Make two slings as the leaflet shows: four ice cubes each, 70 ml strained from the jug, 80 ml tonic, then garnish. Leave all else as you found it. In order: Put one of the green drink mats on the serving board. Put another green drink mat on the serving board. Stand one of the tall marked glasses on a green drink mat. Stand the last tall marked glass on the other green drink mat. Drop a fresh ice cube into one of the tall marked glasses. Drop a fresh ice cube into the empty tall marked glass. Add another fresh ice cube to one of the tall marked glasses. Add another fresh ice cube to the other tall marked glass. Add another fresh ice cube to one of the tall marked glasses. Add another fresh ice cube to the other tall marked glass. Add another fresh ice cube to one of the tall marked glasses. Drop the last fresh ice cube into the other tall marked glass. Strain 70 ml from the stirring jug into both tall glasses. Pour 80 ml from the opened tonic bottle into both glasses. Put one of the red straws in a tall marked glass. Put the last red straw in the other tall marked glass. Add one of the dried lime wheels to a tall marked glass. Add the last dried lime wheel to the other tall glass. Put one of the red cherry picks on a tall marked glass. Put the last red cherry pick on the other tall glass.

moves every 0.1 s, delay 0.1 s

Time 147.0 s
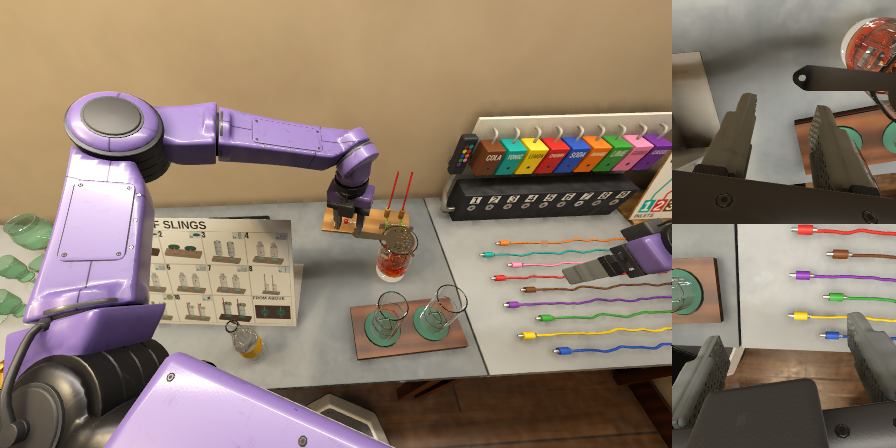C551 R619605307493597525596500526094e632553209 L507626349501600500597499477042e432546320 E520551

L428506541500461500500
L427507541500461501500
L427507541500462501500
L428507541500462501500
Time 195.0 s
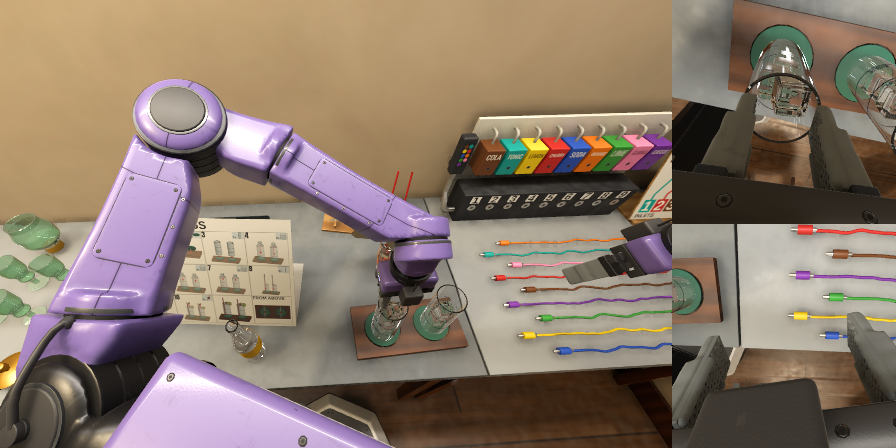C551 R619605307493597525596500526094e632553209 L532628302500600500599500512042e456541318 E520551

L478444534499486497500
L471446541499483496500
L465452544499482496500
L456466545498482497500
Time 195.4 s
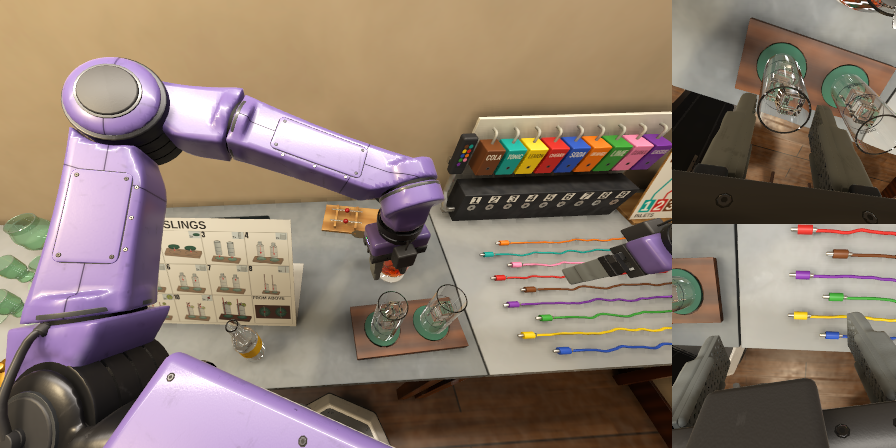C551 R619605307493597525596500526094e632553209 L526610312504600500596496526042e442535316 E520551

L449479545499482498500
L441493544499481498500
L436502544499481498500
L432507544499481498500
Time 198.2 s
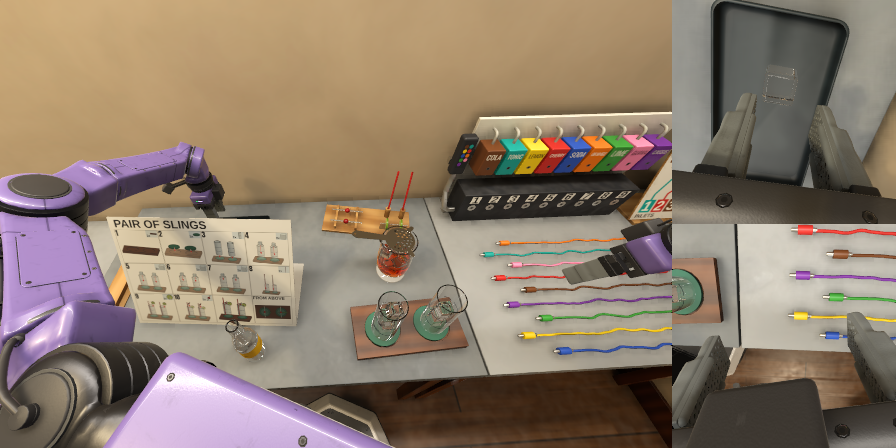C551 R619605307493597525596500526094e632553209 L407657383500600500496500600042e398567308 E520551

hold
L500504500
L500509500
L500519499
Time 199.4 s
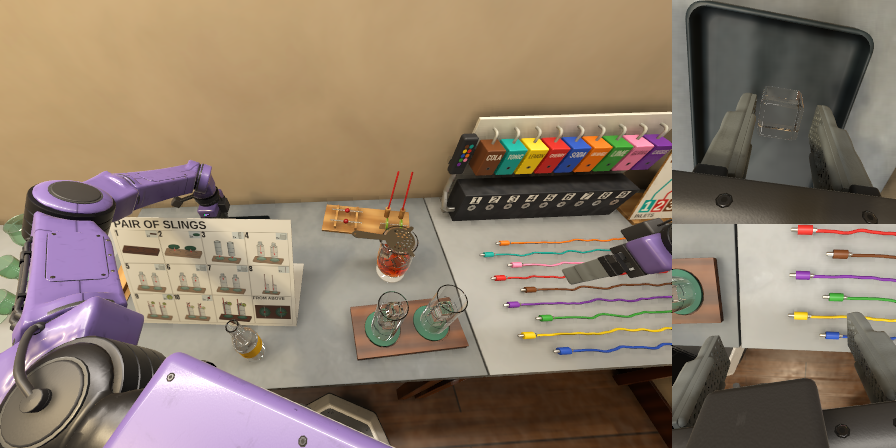C551 R619605307493597525596500526094e632553209 L407670383500600500496500600042e401573311 E520551

L500500500500500500460
L500500500500500500460
L500500500500500500471
hold
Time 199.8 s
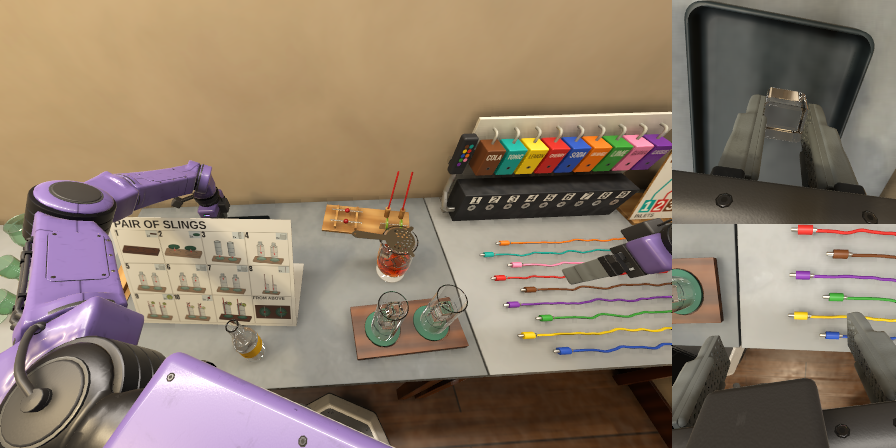C551 R619605307493597525596500526094e632553209 L407670383500600500496500600029e402573311 E520551

hold
hold
L500495499
L501489499
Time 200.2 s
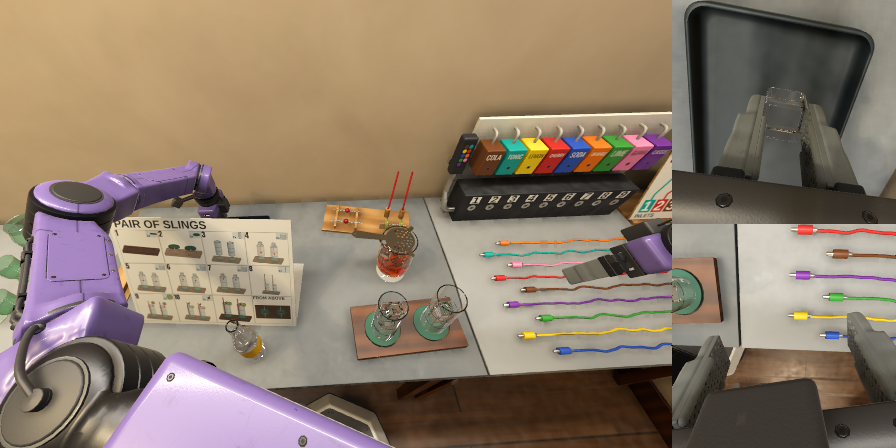C551 R619605307493597525596500526094e632553209 L407670383500600500496500600029e401573311 E520551

L503477500500502500500
L507466500500505500500
L518453500500514500500
L530446500499522500500
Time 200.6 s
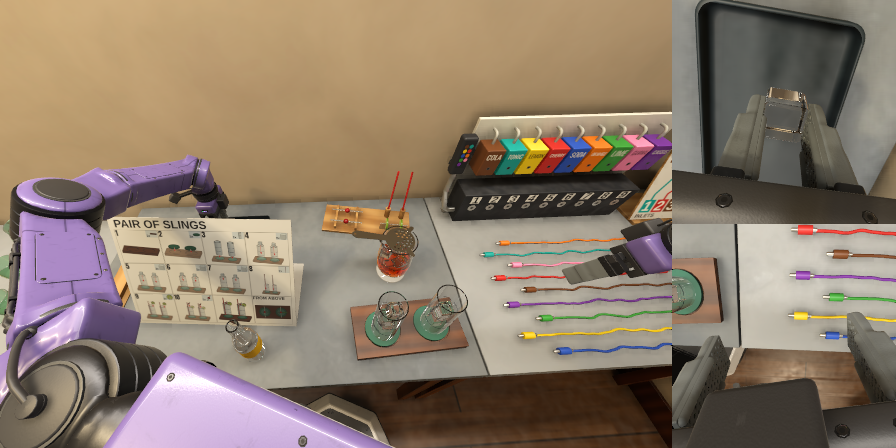C551 R619605307493597525596500526094e632553209 L408664383500600500498500600029e399570309 E520551

L542444498499530500500
L551448494499534500500
L559458489499536500500
L565467484500537500500
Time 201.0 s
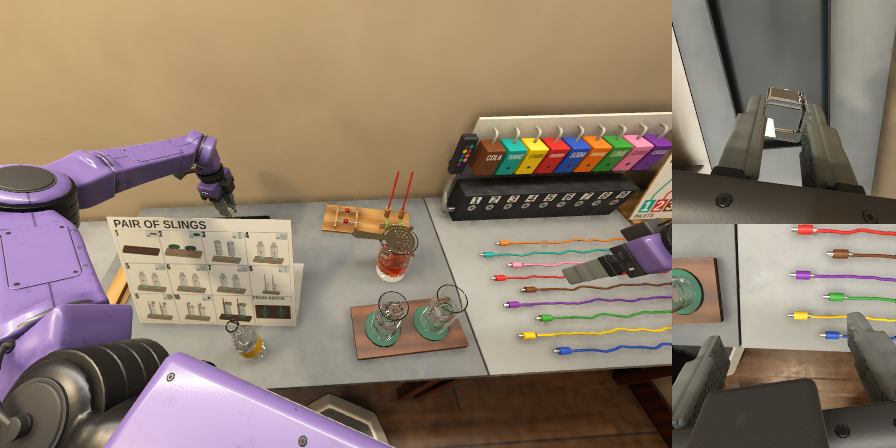C551 R619605307493597525596500526094e632553209 L420646382500600500528500596029e398562307 E520551

L571476480500537500500
L574482477500537500500
L576485475499537500500
L576486475499537499500
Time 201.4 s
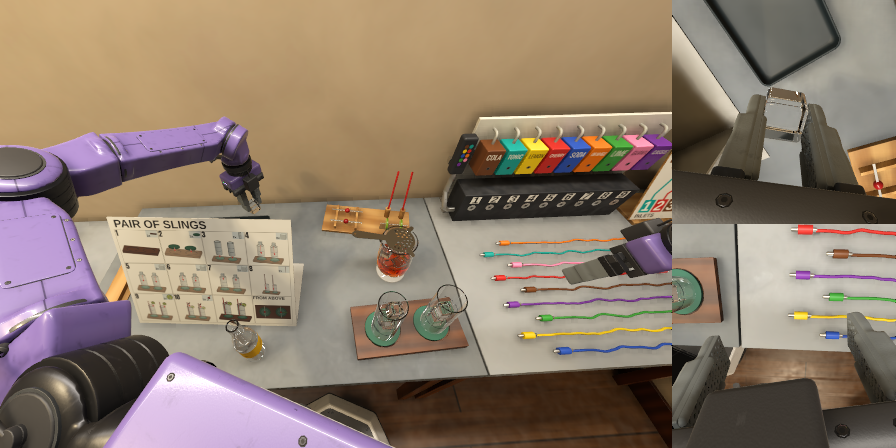C551 R619605307493597525596500526094e632553209 L444636376499600501566500575029e402555308 E520551

L576485475499536499500
L575486475499536499500
L576486474500536499500
L576486474500537499500
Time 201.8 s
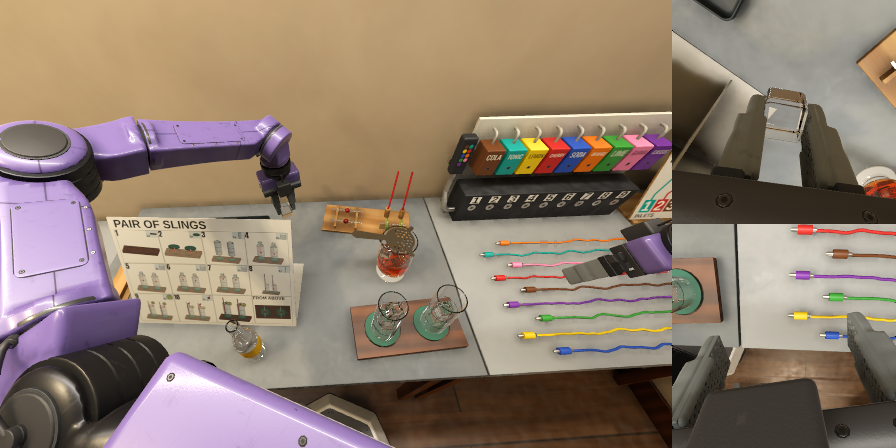C551 R619605307493597525596500526094e632553209 L469631368499600500592501540029e411550314 E520551

L574486471500537499500
L571487468500536500500
L568489461500536499500
L564490455500536499500
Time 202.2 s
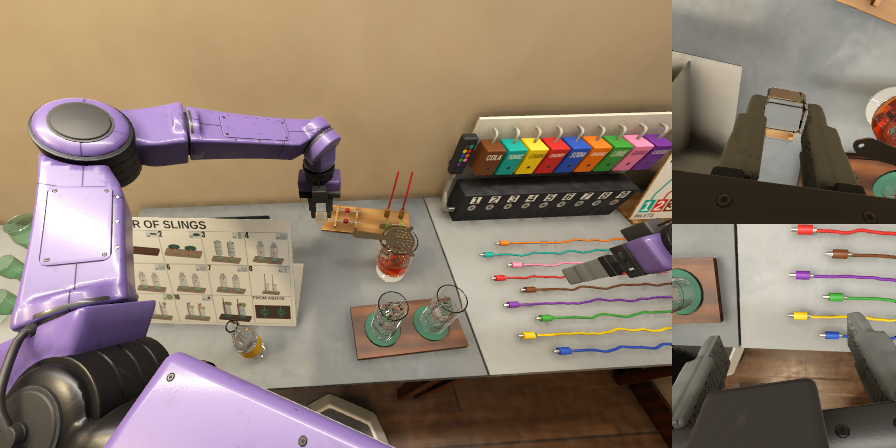C551 R619605307493597525596500526094e632553209 L495627359499600500600501497029e426546318 E520551

L561490450500537499500
L559491446499536499500
L558491445499536500500
L558492444499536500500
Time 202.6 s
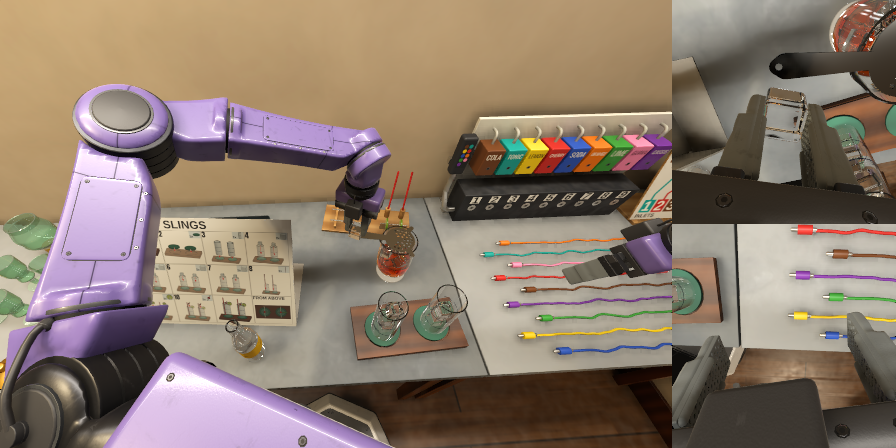C551 R619605307493597525596500526094e632553209 L517623343500600500589500455029e440543320 E520551

L558492444500537499500
L558493445500536499500
L559495448500536499500
L561498452500536499500
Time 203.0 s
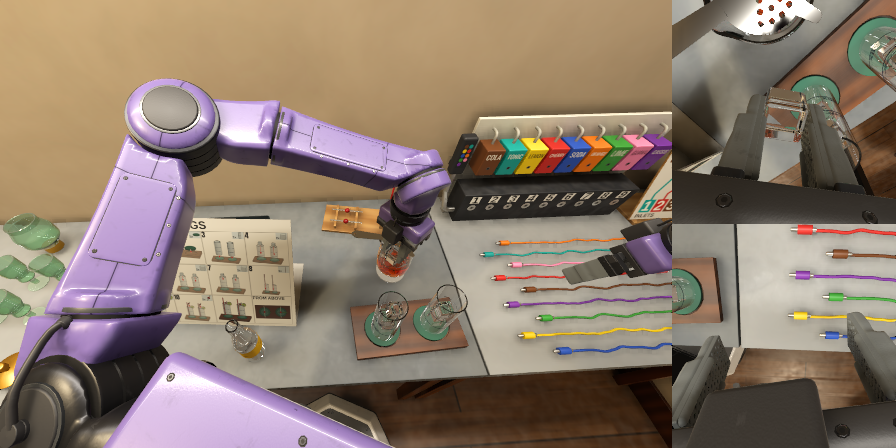C551 R619605307493597525596500526094e632553209 L537621324500600500562500422029e456542318 E520551

L561505460500534499500
L558512468499531499500
L546521479500524499500
L531525488500516499500
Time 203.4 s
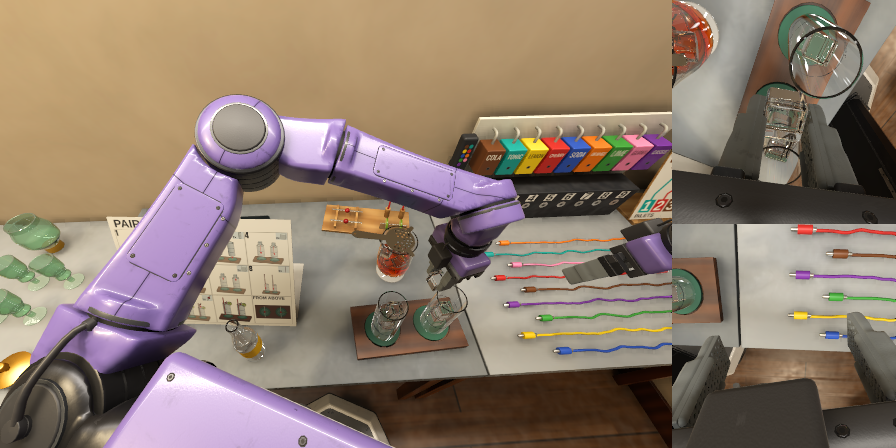C551 R619605307493597525596500526094e632553210 L557622309499600500526500403029e477545313 E520551

L516525496
L506520500500503499513
L501513502
hold
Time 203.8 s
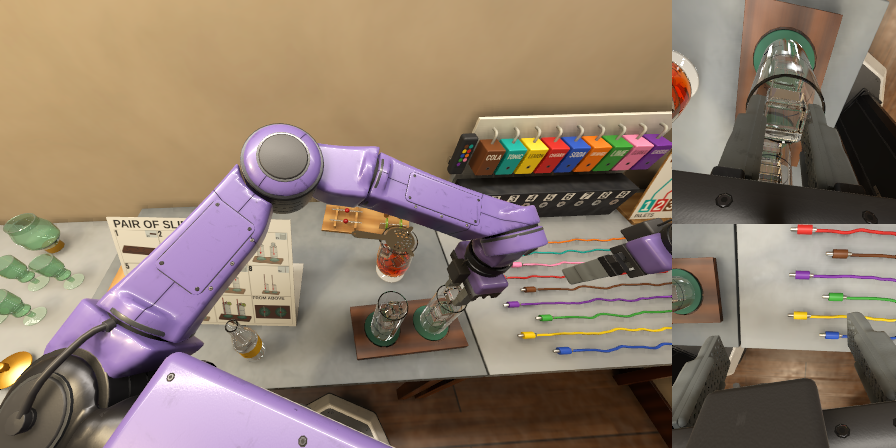C551 R619605307493597525596500526094e632553209 L565630306500600500511500401038e485551311 E520551

hold
hold
hold
hold
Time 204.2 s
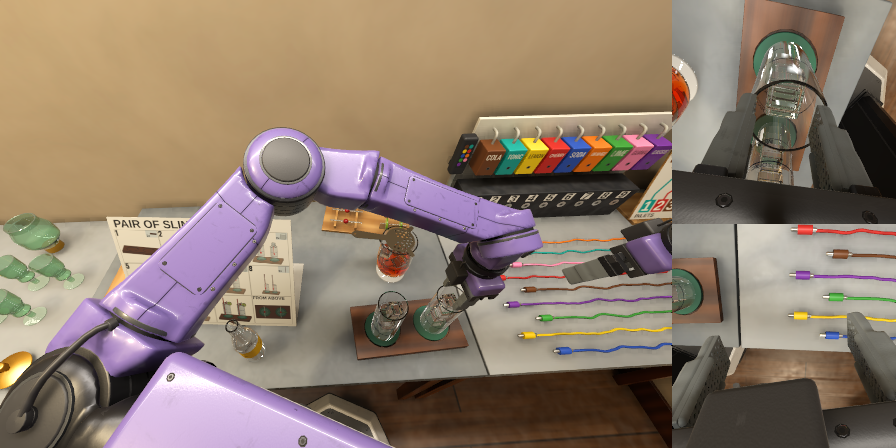C551 R619605307493597525596500526094e632553209 L565631306500600500511500401042e485552311 E520551

R495505503499496502500 L499494500
R490513507498491504500 L498488501e498490498
R481528515497483509500 L493480506500502501500
R473540522497475514500 L485476515500505502500
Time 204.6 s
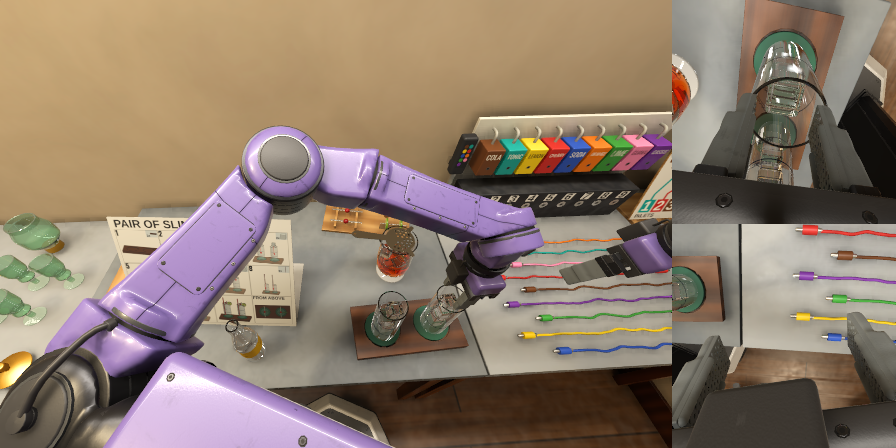C551 R618606308490597524595502530094e632552211 L565630306500600500511500401042e485551311 E520551

R465549528498469518500 L470478529500510503500
R459550532501466521500 L457482542501514504500
R452545535506467523500 L447487550501517506500
R446539537510468525500e490534553 L443488553501519506500
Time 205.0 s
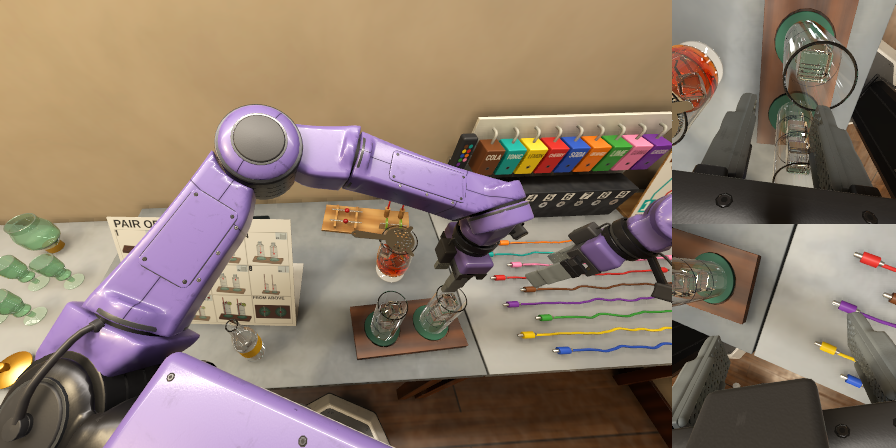C551 R607621316466593513578520559094e630553227 L557623314497600501502501400042e477545313 E520551

R441532537515472527500e488541549 L442488553501519507500
R438529536519475528500e486547544 L442488553501520507500
R437530535523479529500e483552537 L442488552501519507500
R438532533526484529500e481557531 L440489551501519506500
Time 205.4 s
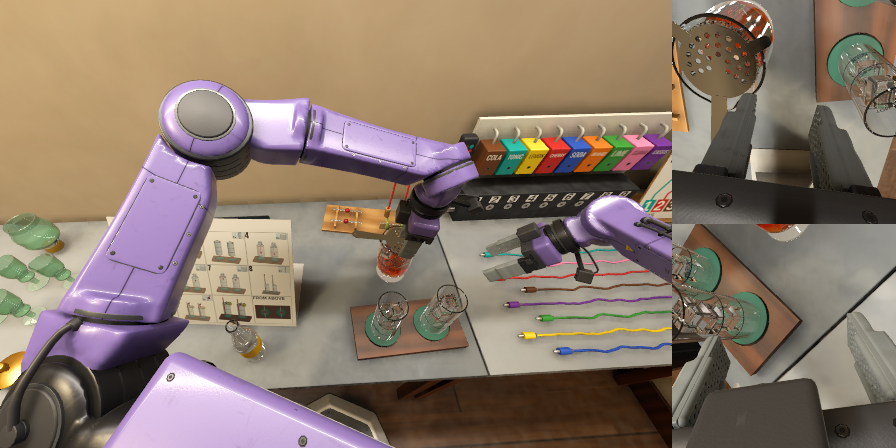C551 R589633328436577507544529585094e626566244 L538618332491600503479501402042e463541316 E520551

R442534531528489528500e478561524 L436489545502519506500
R448533527528494526500 L433490538502520506500
R459527521523498520500 L429489529503520506500
R472520514517500514500 L426489521504519506500
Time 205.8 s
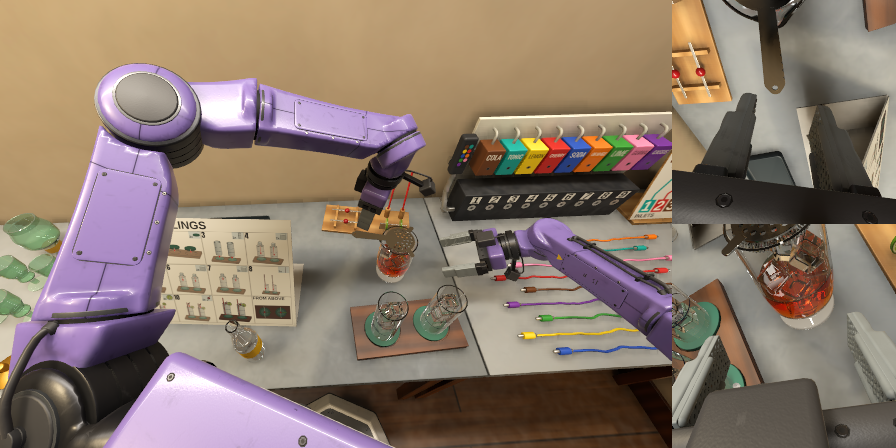C551 R566646340412545514520509597094e617590255 L514614349486599508455501411042e444536316 E520551

R485510508509501508500 L423489516504519506500
L422490514504519506500
L422490514504520505500
R500500500501501500500 L423490514504519505500
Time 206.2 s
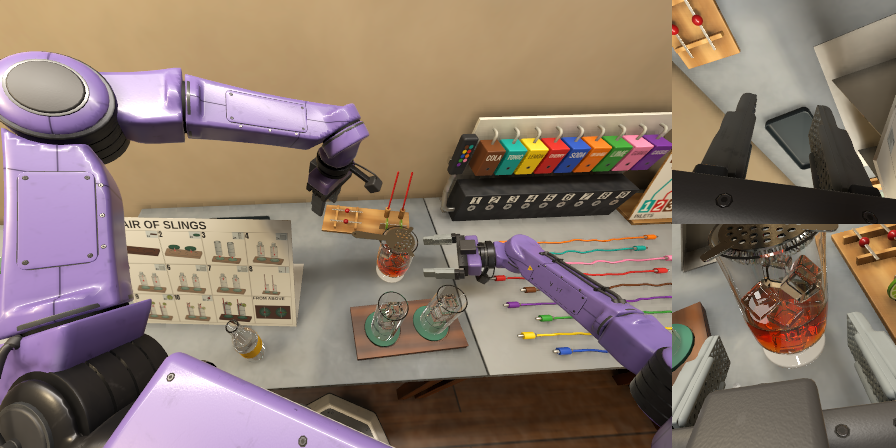C551 R561650342408535519520501598094e614595257 L491611354483597516438502422042e428533312 E520551

R500500500 L425490514504519505500
L429491513504518505500
L438492511503516505500
L449494509503513505500
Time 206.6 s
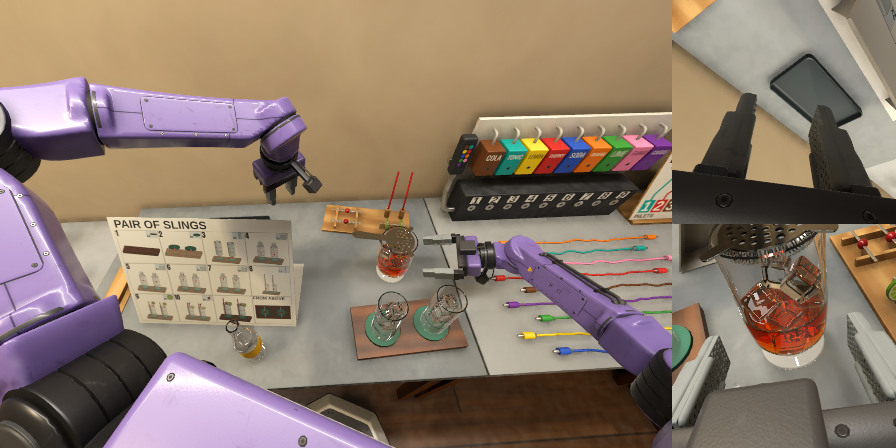C551 R561650343408534520521500598094e614595256 L463608359483595526420502440042e402536299 E520551

L464495507502509504500
L476497505501506503500
hold
hold
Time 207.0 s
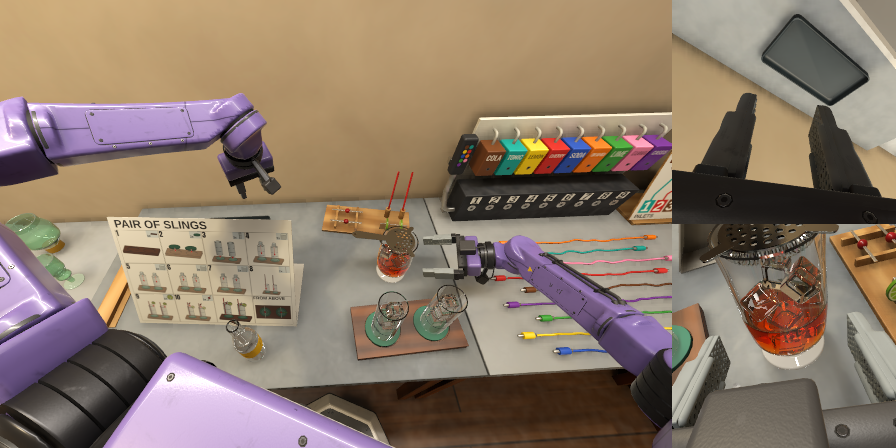C551 R561650343408534520521500598094e614595256 L451606361483594529414501449042e396539294 E520551

hold
L499500500
hold
hold
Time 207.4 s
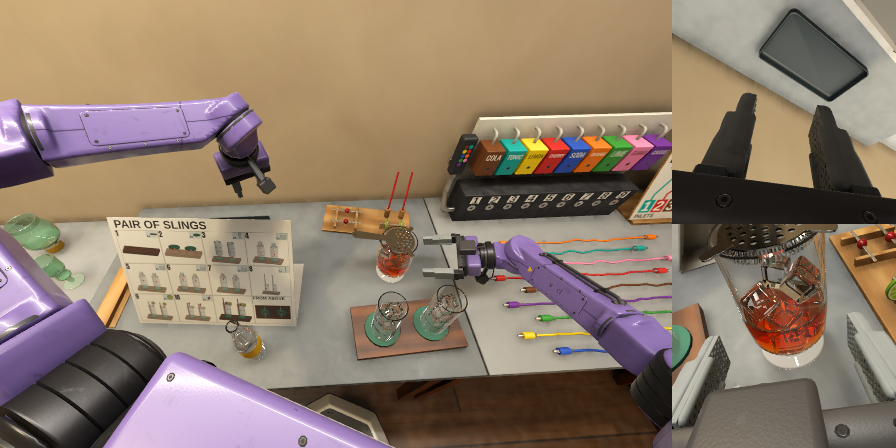C551 R561650343408534520521500598094e614595256 L450606362483594529414500449042e395539294 E520551

hold
R496501501
R490503502
R480506505
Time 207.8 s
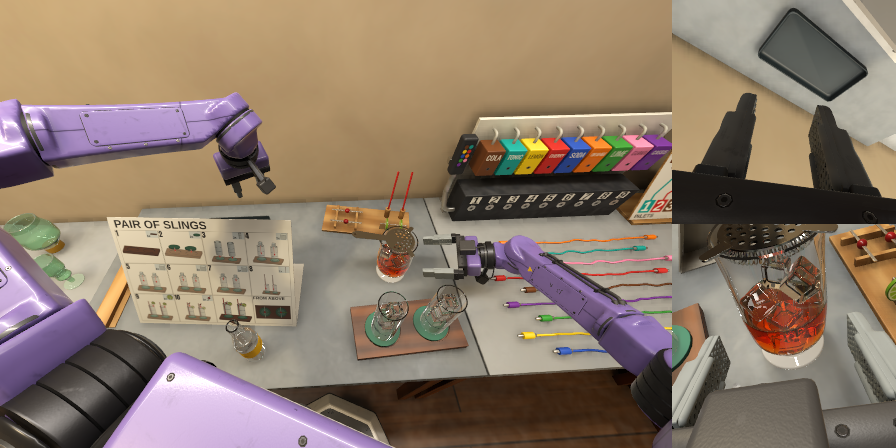C551 R560650343408534520521500598094e614595257 L450606362482594529414500449042e395539294 E520551

R473509506
R468511508
R466512507500499500500
R467512507
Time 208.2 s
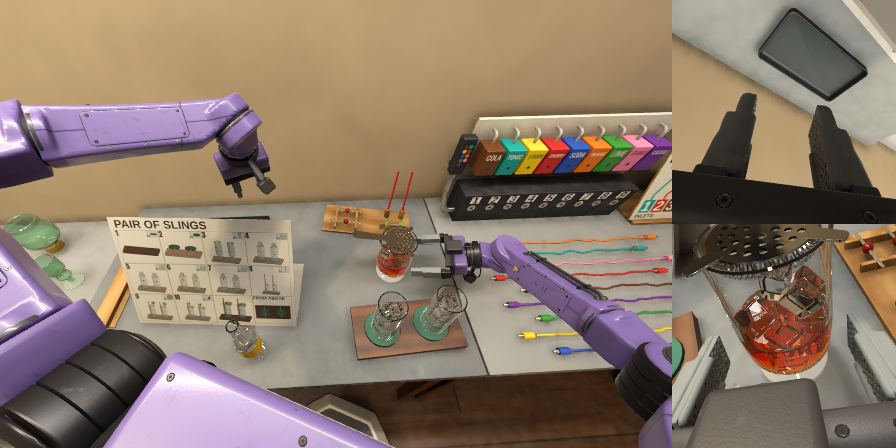C551 R553653345408534520521500598094e611596259 L450606362482594529414500449042e395539294 E520551

R471510506
R479508505
R486505503
hold
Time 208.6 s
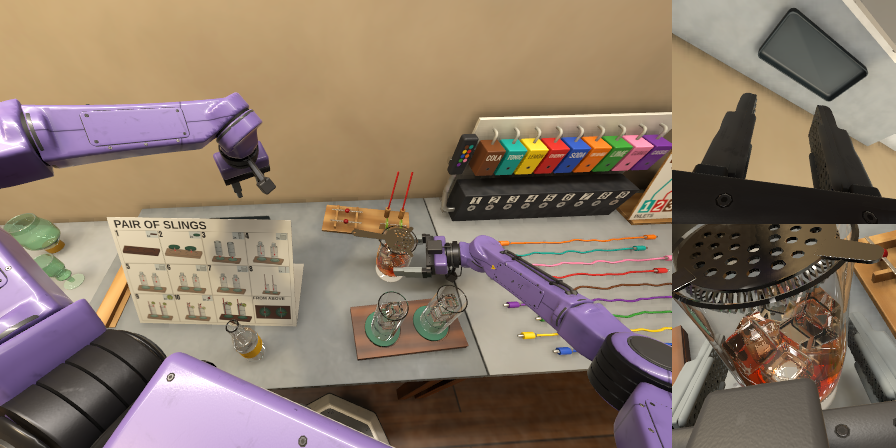C551 R543656347408534519520500598094e605599263 L450606362482594529414500449042e395539294 E520551

hold
hold
R500500500500500500460
R500500500500500500460
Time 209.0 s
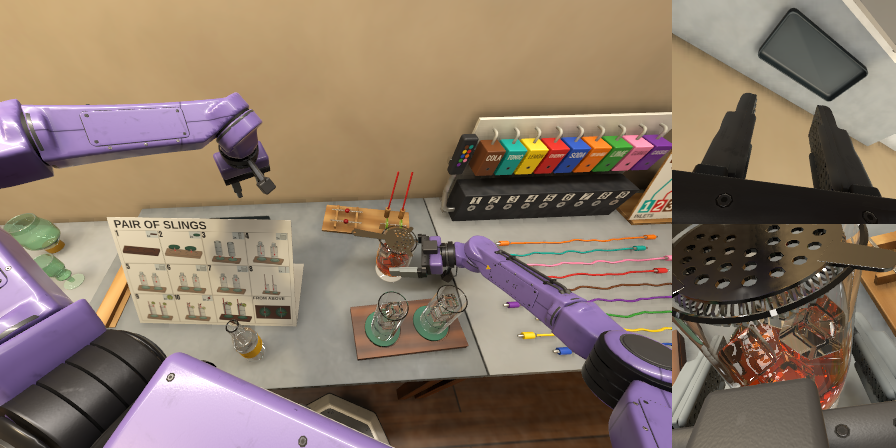C551 R541657347408534519520500598094e604599263 L450606362482594529414500449042e395539294 E520551

R500500500500500500490
R500500500500500500490
R500500500500500500490
hold
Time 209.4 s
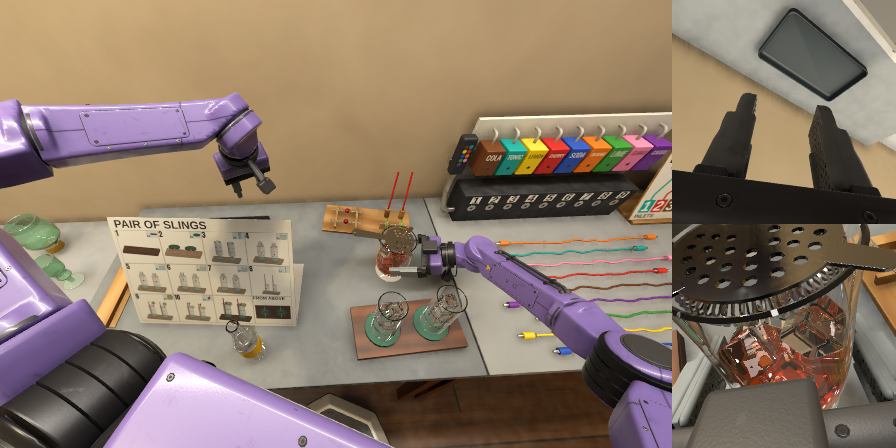C551 R541657347408534519520500598093e604599263 L450606362482594529414500449042e395539294 E520551

hold
hold
hold
R500497500 L501491499499500499460
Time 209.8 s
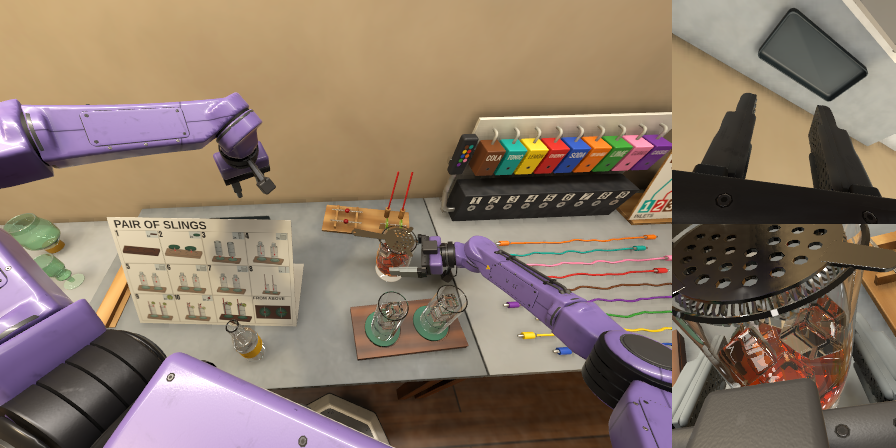C551 R541657347408534519520500598093e604599263 L450606362482594529414500449042e395539294 E520551

R500493500 L503481497498500498460
R499484500499500500500 L506462495496501497470e502492495
R498472499 L509447492493501496500e502494497
R495459496498500500500 L512434489491501495500e504496502
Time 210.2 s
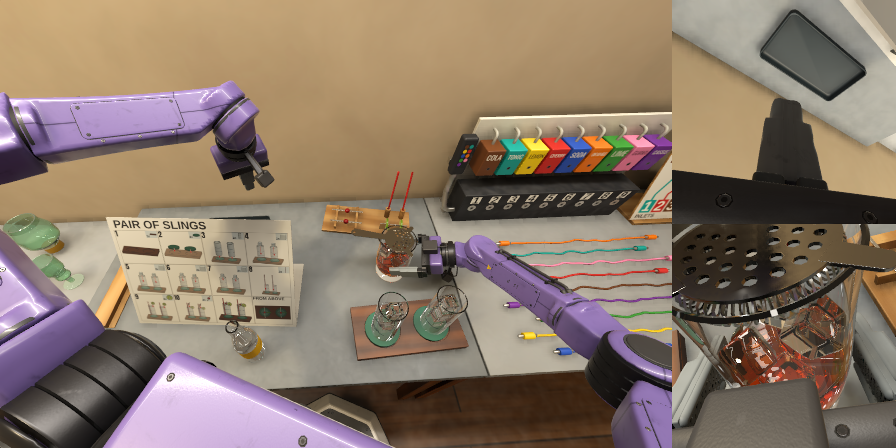C551 R541656346408535519520500598093e605598263 L450601361484595527414500449000e395537292 E520551

R493449492496499500500 L515431487490501494500e510490504
R490442491494498500500 L524438486489502494500e519481505
R489440490493498499500 L535449485489502494500
R487439490493498499500 L550466484489502494500
